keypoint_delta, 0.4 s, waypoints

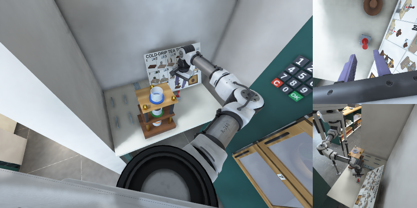R 154 569 573, 0 100 0, -77 0 64, 37. Base. Head 9 54. Camera 1448, 0 81 59, 100 0 0

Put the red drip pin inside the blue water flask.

R500566500499500501499499500 B500500500
